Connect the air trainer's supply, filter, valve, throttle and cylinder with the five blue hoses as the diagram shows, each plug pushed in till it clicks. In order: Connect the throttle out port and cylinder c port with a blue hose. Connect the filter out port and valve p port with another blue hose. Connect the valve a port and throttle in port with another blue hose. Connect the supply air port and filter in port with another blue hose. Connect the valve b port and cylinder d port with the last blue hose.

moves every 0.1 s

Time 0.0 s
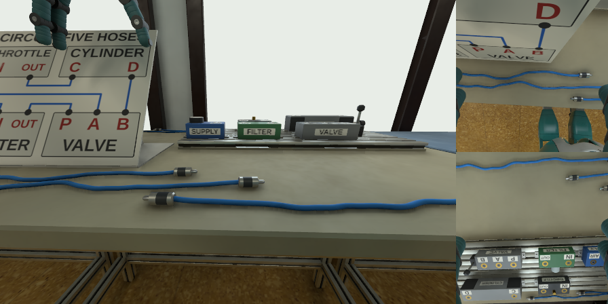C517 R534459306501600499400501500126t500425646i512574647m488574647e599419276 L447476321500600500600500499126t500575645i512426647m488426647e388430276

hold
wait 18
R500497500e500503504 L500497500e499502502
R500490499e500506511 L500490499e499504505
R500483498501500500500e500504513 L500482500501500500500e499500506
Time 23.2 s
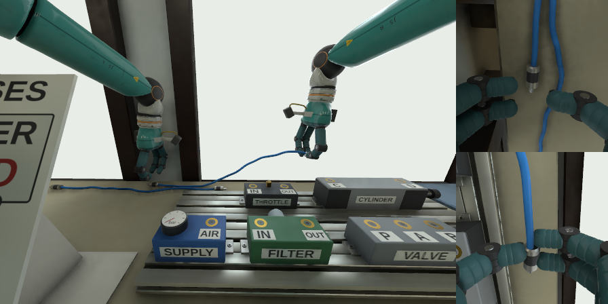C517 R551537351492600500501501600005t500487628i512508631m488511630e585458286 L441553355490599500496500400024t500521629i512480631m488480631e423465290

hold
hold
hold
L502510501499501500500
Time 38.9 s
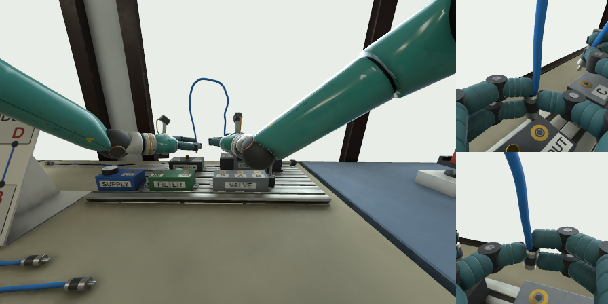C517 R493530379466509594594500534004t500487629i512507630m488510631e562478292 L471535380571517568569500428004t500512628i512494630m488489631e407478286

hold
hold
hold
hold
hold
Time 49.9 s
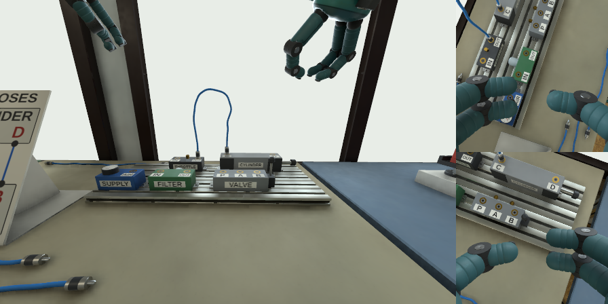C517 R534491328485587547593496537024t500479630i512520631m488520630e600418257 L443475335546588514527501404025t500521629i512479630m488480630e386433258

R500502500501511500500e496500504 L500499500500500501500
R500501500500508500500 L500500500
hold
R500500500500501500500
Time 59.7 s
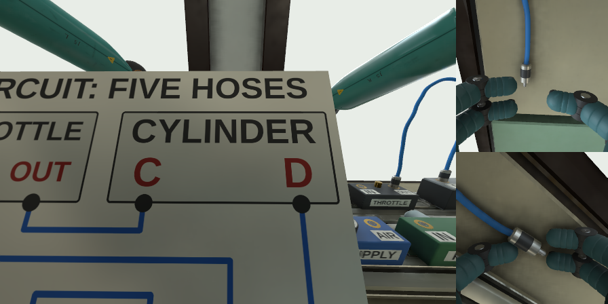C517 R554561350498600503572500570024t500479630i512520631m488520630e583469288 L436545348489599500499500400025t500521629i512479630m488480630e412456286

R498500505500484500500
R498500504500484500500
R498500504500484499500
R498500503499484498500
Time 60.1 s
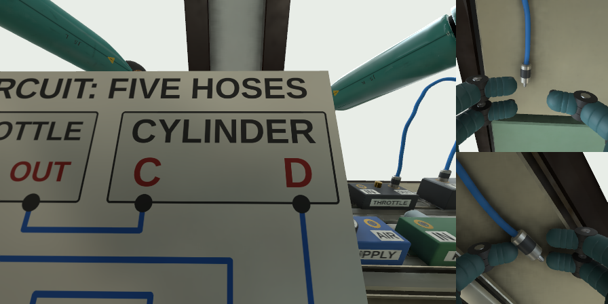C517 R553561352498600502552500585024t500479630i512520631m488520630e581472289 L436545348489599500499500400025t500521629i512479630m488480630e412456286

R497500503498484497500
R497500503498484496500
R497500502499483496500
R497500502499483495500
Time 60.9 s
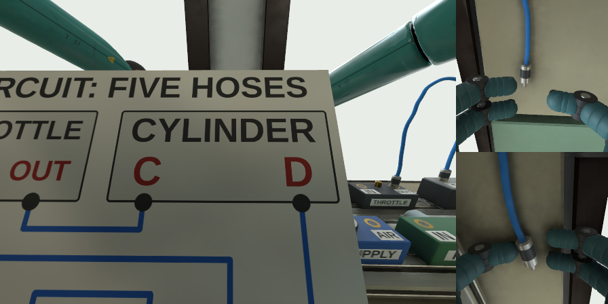C517 R551561354510600500504499600024t500479630i512520631m488520630e573473291 L436545348489599500499500400025t500521629i512479630m488480630e412456286

hold
hold
hold
R498501500499493500500 L499515504500503500500
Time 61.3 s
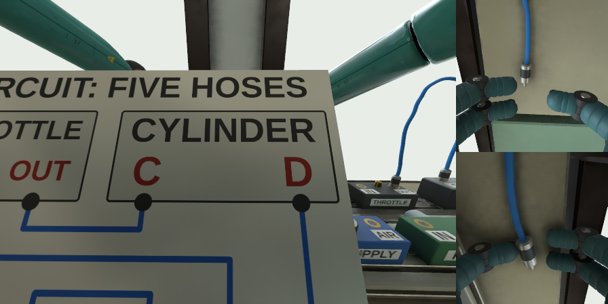C517 R551561354511599500502499600024t500479630i512520631m488520630e572472291 L436545348489599500499500400025t500521629i512479630m488480630e412456286

R498502500499486500500 L498529507500505500500
R498503500500487500500 L499538505500504500500
R499503499500492500500 L500535504501503500500
R499503499499496500500 L500522502
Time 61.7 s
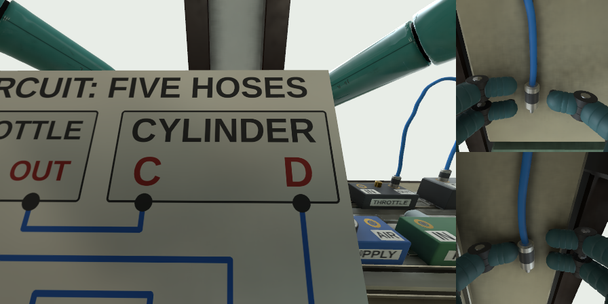C517 R550561354510599502485500599024t500479630i512520630m488520630e573473291 L435560350489599501493500400025t500521629i512479630m488480630e415467289

L500507501
Rt500499500
Ri500501502 Li500499502
Lt500500501
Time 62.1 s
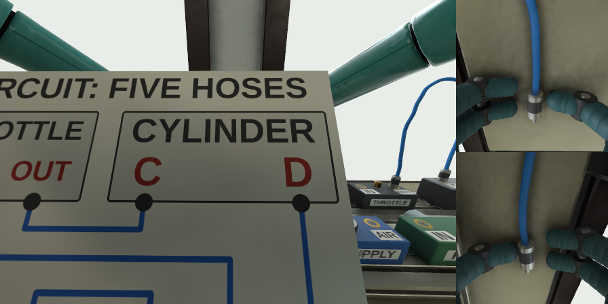C517 R550561354510599502483500599024t500479629i512519630m488520630e573473291 L435561351490599501492501400024t500521629i512481629m488480630e415468289

Li500499503
R500502499t500504500i500497501m500496500 L500501499t500496501i500502502m500504500
Rt500505500i500496501m500495500 Lt500495500i500503501m500505500
R499501499 L500501500i500504501
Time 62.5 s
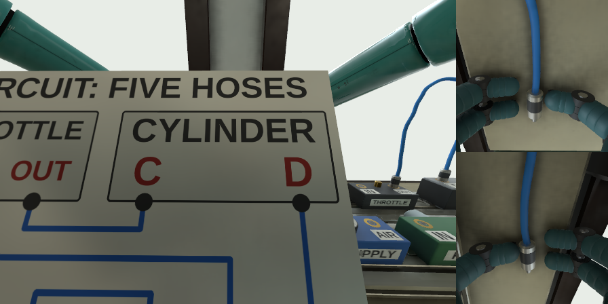C517 R550561354510599502483500599019t500481629i512518629m488517630e573473291 L435561351490599501492501400019t500519629i512482630m488482630e415468289

Rt500504500i500496501m500495500 Lt500496500i500504501m500505500
Ri500496501m500495500 L499500499i500504501m500505500
Rt500503500i500496501m500495500 Lt500497500i500504501m500505500
Rt500501500i500496501m500498500 Lt500497500i500504501m500505500
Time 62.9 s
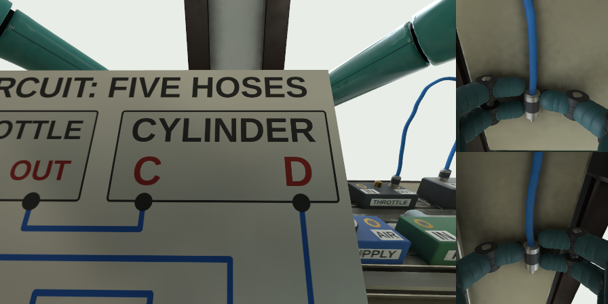C517 R550561354510599501483500599011t500485630i512513630m488513631e573473291 L435561351490599501492501400011t500515630i512487630m488487631e415468289

Rt500498500i500496501m500501500 Lt500502500i500504501m500499500
Ri500496501 L500501500t500502500i500504501
Ri500496501 Li500505500
Rt500501500i500500501m500499500
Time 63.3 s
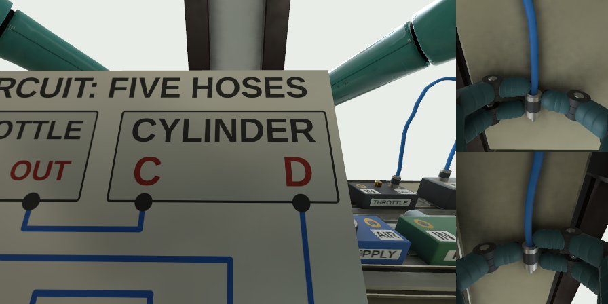C517 R550561354510599501483500599011t500483630i512509630m488513631e573473291 L435561351489599501492500400011t500517630i512491630m488487631e415468289

Rt500506498i500498499m500496498 Lt500499500i500500501m500501500
Rt500511495i500495497m500492496 Lt500494497i500502498m500504498
R501502500t500513493i500492495m500490495 L500502499t500490495i500505497m500508496
Lt500487493i500508495m500509495
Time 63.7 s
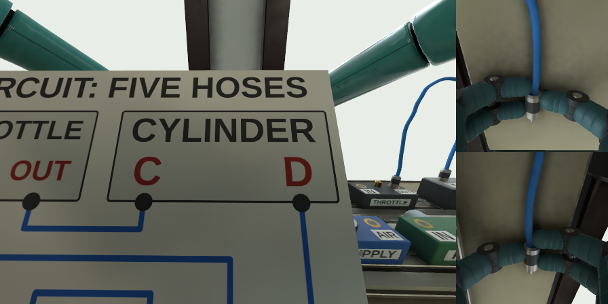C517 R550561354510599501484500599006t500487629i512508629m488511630e573473291 L435561351489599501492500400007t500514629i512492629m488488630e415468289

Ri500492496
Li500508496m500509496
Rm500491496
Ri500492496
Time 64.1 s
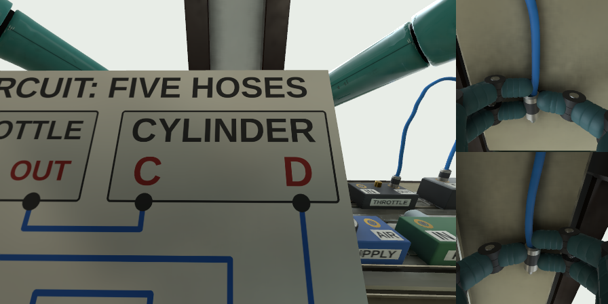C517 R550561354510599501484500599005t500488628i512507629m488511630e573473291 L435561350489599501492500400005t500512628i512493629m488489630e415468289

hold
R500501500
hold
hold
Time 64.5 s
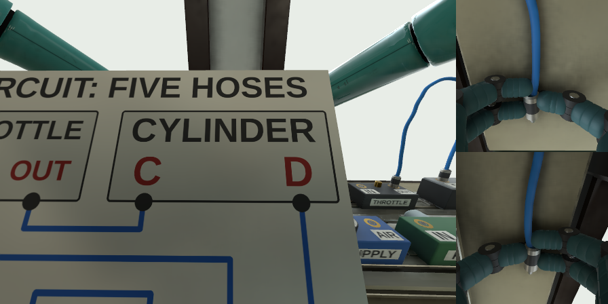C517 R550561354510599501484501599004t500488628i512507629m488511630e573473291 L435561350489599501492500400005t500512628i512493629m488489630e415468289

hold
hold
hold
hold
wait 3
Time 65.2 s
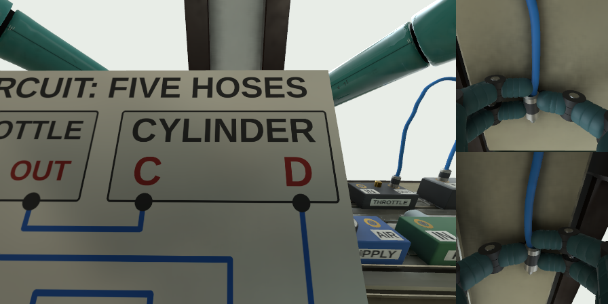C517 R550561354510599501484501599004t500488628i512507629m488511630e573473291 L435561350489599501492500400004t500512628i512493629m488489630e415468289

R500492497500503504500 L505489500500496498500
R500484494499506508500 L512477499500491496500
R500479489500509511500 L521466497500489493500
R498482482499511514500 L527462494500488491500
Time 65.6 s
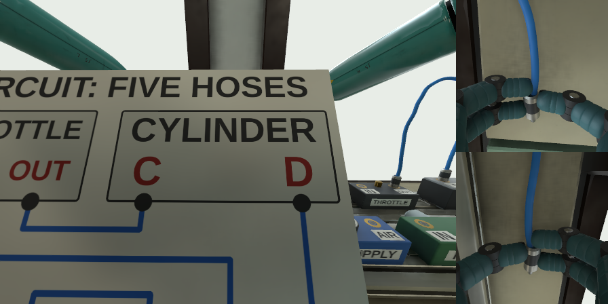C517 R550555351500600500492500600004t500488628i512507630m488511630e581468289 L440552350495600500504501400004t500512628i512493629m488489630e413462288

R497484479500511515500 L530459493501488489500
R497486478500511515500 L531459492501488488500
R498487477501511515500 L530459491502488487500e489475490
R498488478501511516500 L529458490503488486500
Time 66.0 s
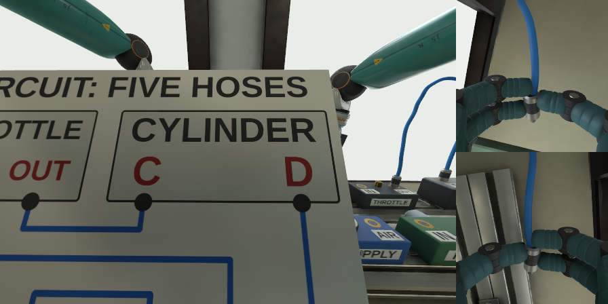C517 R548548340475597503512499599004t500488628i512507630m488511630e598462281 L456531346515599505525501403004t500512628i512493629m488489630e409452284

R499487479502511516500 L527456489503488486500
R500486480503510515500 L525455488503488486500
R501485481503509514500 L523454488505489486500
R501486481503509514500e527494473 L522454489506490486500e485479481
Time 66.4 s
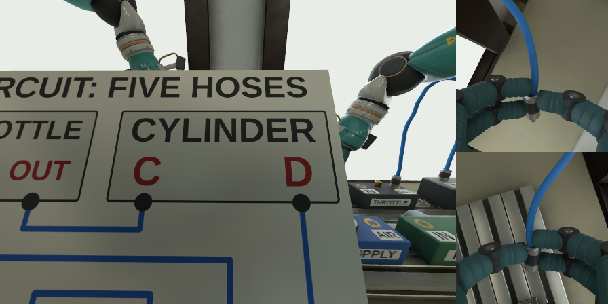C517 R548541331456589513527500596004t500488628i512507630m488511630e612460270 L468511341534593516542501409004t500512628i512493629m488489630e401442277

R501486481504508514500 L522454490506490486500e486480481
R502486482505508513500 L523454490507491485500e487483482
R502489481505509512500 L525456491508493485500e489486484
R502489480505508511500 L526457493508495485500e493487487
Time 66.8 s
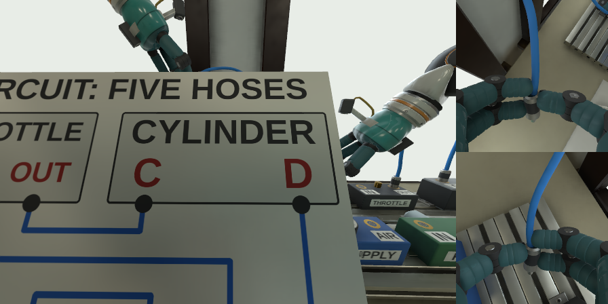C517 R548535323442578526540499592004t500488628i512507630m488511630e623458257 L479491338550580532553500415004t500512628i512493629m488489630e396434269

R501490482504507510500 L525460495508496486500
R501492485504506509500 L522467496507497488500
R500493490504505508500 L516475497506499491500
R500496493503504506500 L510484497504500494500
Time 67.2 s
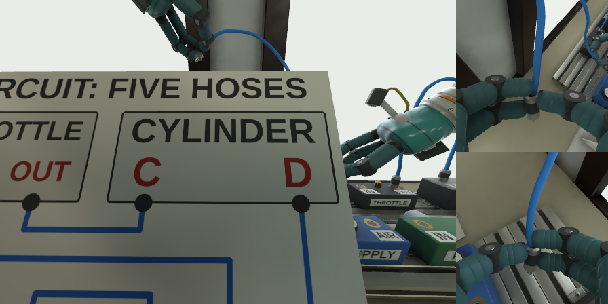C517 R548531318436569535548500588004t500488628i512507630m488511630e629458247 L487478336560569541556500417004t500512628i512493629m488489630e394430265

R500498497502502504500 L505492499502500496500
hold
L500500500
hold
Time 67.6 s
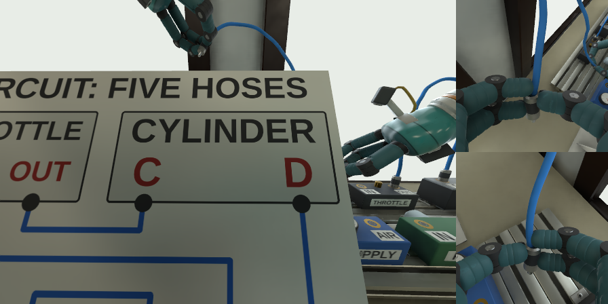C517 R548531317435566537549500587004t500488628i512507630m488511630e630458245 L488475336563566542556499417004t500512628i512493629m488489630e394430264

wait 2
R500500500
B499499500
B497497500
B494493500
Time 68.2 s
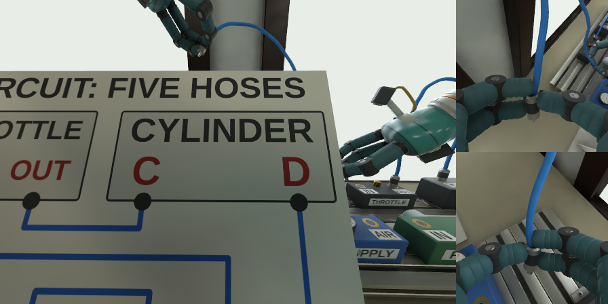C517 R548531317435566537549500587004t500488628i512507630m488511630e630458245 L488476336563566542556499417004t500512628i512493629m488489630e394430264

L501500499 B490488500
B486484500
B482480500
B479476499
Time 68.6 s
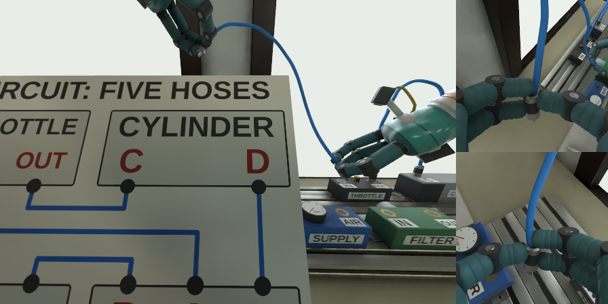C517 R548531317435566537549500587004t500488628i512507630m488511630e629458246 L488476336563566542556499417004t500512628i512493629m488489630e393430265

B476473499
Lt500490494i500508496 B473470500
B471468500
B470466500
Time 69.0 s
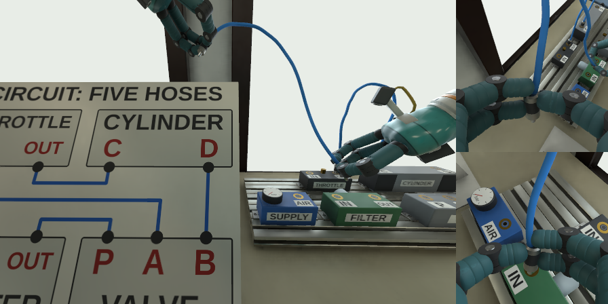C517 R548531317435566537549500587004t500488628i512507630m488511630e628458247 L488476336563566542556499417004t500512628i512494629m488489630e392430266

B468464500
R500500500 B467463500
B467463499
B468464499
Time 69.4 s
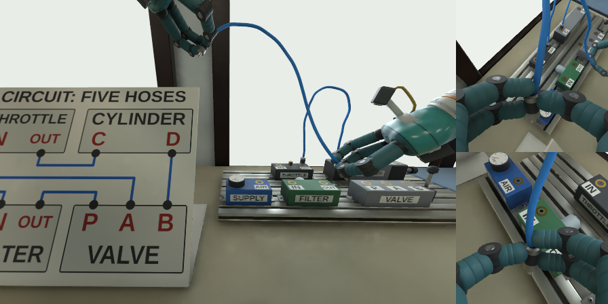C517 R548531317435566537549500587004t500488628i512507630m488511630e630458245 L488476336563566542556500417004t500512628i512494629m488489630e394430264

B468465500
B469466500
B471467499
B473469499
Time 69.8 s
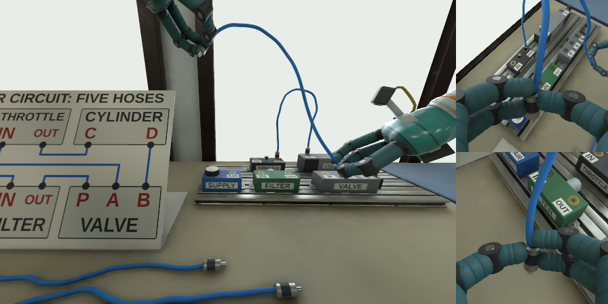C517 R548531317434566537549500587004t500488628i512507630m488511630e628458247 L488475336563566542556500417004t500512628i512494629m488488630e392430266

Lm500510495 B476472500
Lt500493497i500505498m500508497 B479476500
B481480500
Lm500508496 B485483500
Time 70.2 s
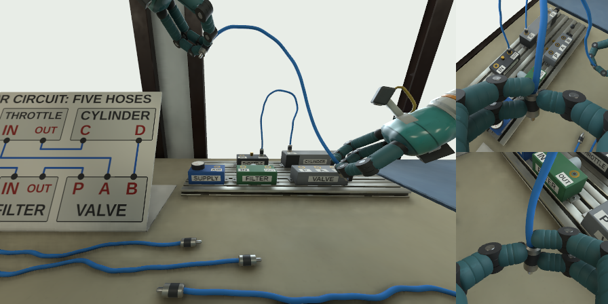C517 R548531317434566537549500587004t500488628i512507630m488511630e630458245 L488476336562566542556500417004t500513629i512494630m488489631e394430264

Lt500492495i500506497 B489487500
B492492500
B496496500
L498500501500500500500
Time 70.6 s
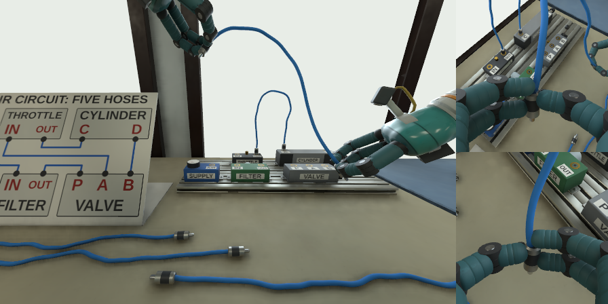C517 R548531317434566537549500587004t500488628i512507630m488511630e630458246 L488476336562566542556500417004t500513629i512494630m488489631e394430264

hold
hold
hold
L500500499
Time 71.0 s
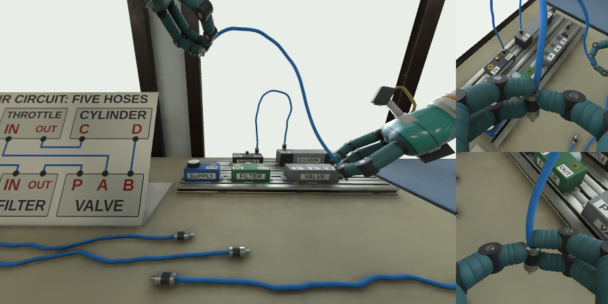C517 R548531317435566537549500587004t500488628i512507630m488511630e630458245 L488475336562566542556500417004t500513629i512494630m488489631e394430264

hold
hold
hold
hold
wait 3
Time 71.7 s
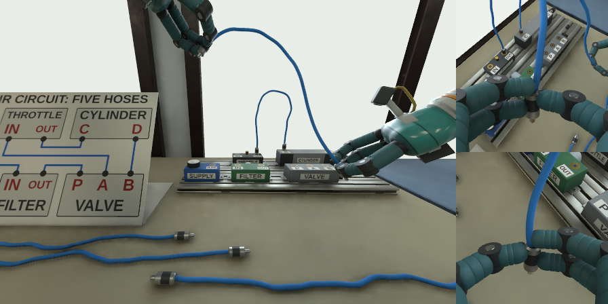C517 R548531317435566537549500587004t500488628i512507630m488511630e630458245 L488476336562566542556500417004t500513629i512494630m488489631e394430264

hold
hold
hold
hold
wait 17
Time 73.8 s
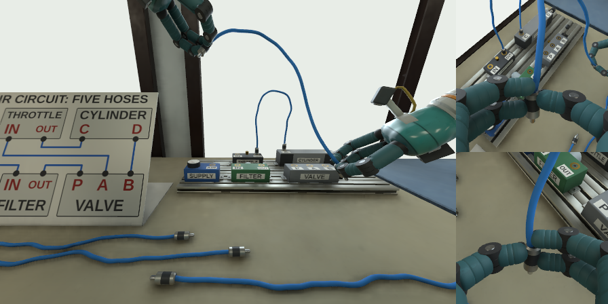C517 R548531317435566537549500587004t500488628i512507630m488511630e630458245 L488476336562566542556500417004t500513629i512494630m488489631e394430264

R500487501 L501500501
R499473504501501501500 L503502502501501498500
R496469512503505505500 L508511507504504494500
R493474520505509508500 L513521512506505491500
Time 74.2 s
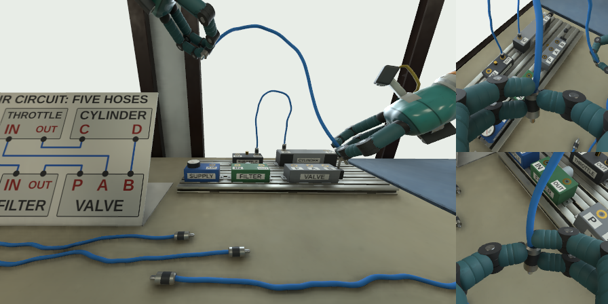C517 R547522320434563541552500585004t500488628i512507630m488511630e630456244 L490477338566562542554500416004t500513629i512494630m488489631e394433266

R493487526507511510500 L517528516507505488500t500491495i500507496m500508496
R493499529508512510500 L521531518507505487500
R495508530509511510500 L524536519507503486500t500490494m500509496
R497509532510510510500 L525538519508501486500t500489493i500508495m500510495
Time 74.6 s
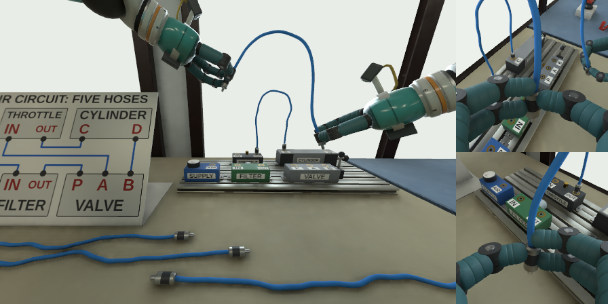C517 R544519333434547558566500575004t500488628i512507630m488511630e627456250 L500491345579544543548499412003t500512630i512495630m488489631e395449275

R500513531510510510500 L526540519508499487500t500488492m500511494
R500512531510509509500 L527540520507496488500i500508495
R501513531510509508500 L526541520506492489500e534523520
R501513530509508507500 L525541520506489490500i500508495e540517519
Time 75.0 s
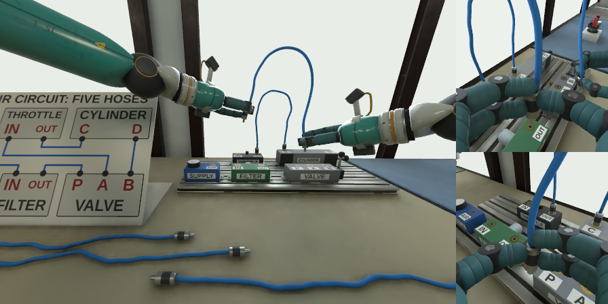C517 R544524347438528573576500565004t500488628i512507630m488511630e622465260 L511508354583525551553500415003t500512630i512495630m488489631e405466285

R501513527508507506500 L521539519506486492500e542517517
R500513523507506505500 L517537517505483494500e542519514
R500512518507504504500 L514531513504482496500e539518510
R500511513506503503500 L512528508502482498500e536519506
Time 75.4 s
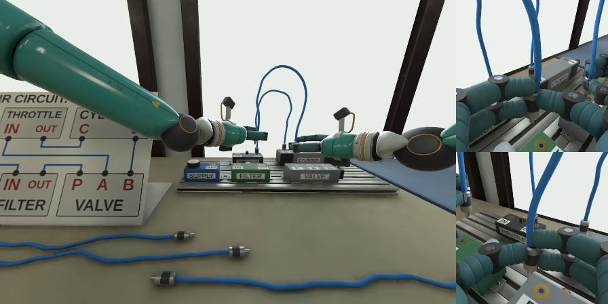C517 R544529358443515580581500558004t500488628i512507630m488511630e617475266 L519524362570512570571500429003t500512630i512495630m488489631e423475291

R500510509504502503500 L509523504502483498500e531518503
R500508506503501502500 L507517501502485499500e526515502
R500508503 L505514499501489500500
R500505502501500501500 L503509498500492500500
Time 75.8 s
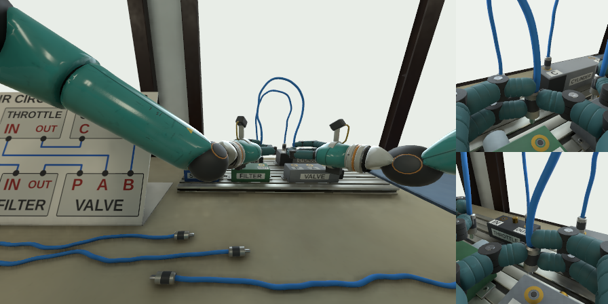C517 R544533361444510582582500557004t500488628i512507630m488511630e615481269 L522532363554509584584500446003t500512630i512495630m488489631e434482292

L502503499
hold
L500500500500499500500
hold
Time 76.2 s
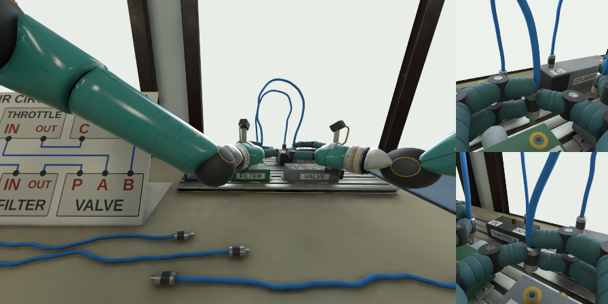C517 R544533361444508582582500557004t500488628i512507630m488511630e614481269 L522533363550509586586500450003t500512630i512495630m488489631e436483292

hold
hold
hold
hold
hold
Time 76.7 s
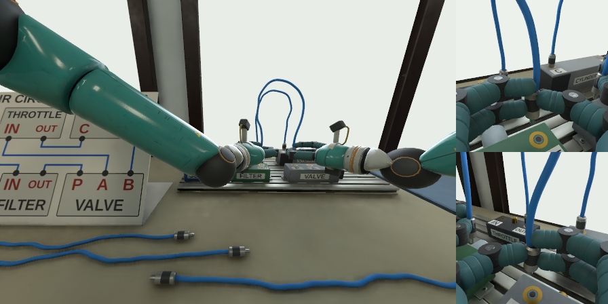C517 R544534361444509582582500557004t500488628i512507630m488511630e614481269 L522533363550509586586500450003t500512630i512495630m488489631e436483292

R503503494502500496500 L501504494504500500500
R506506489503500493500 L502508488507500500500
R505506490503500493500 L502509490508500500500
R502504496503500494500 L500505496508500500500
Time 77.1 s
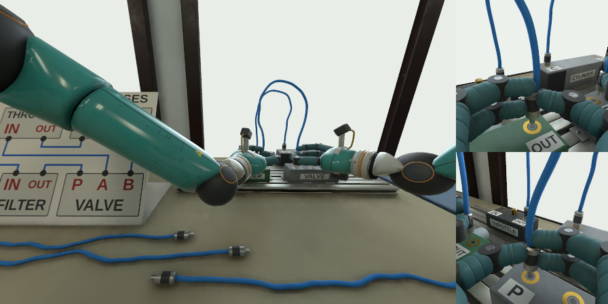C517 R546536358444510582582491556004t500488628i512507630m488511630e616481267 L523535359550500587586505450003t500512630i512495630m488489631e437488292

R499504500502500496500 L501505500
R498505503 L502506503
R498505503 L502505503
R498504502 L501505502
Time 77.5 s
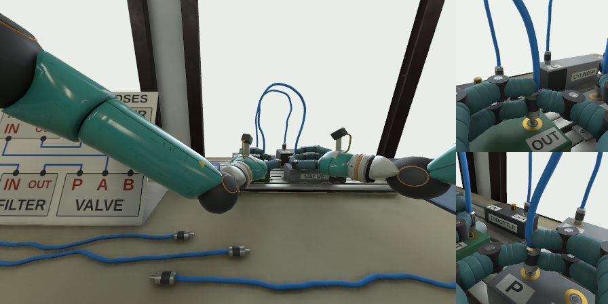C517 R545538358445510583582488556004t500488628i512507630m488511630e615482268 L523537360550498586586506450003t500512630i512495630m488489631e439491291

R499503502 L500505501
R499505501 L500506501
hold
R500504500 L499505500
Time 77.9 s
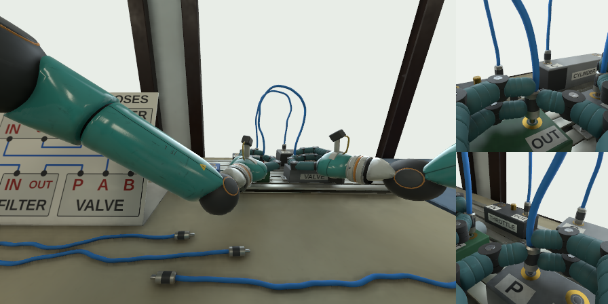C517 R545538359445510583582488556005t500488628i512507630m488511630e614483269 L524538360550498586586506450003t500512630i512495630m488489631e439492291

hold
hold
L499505500500500501500
L499507500
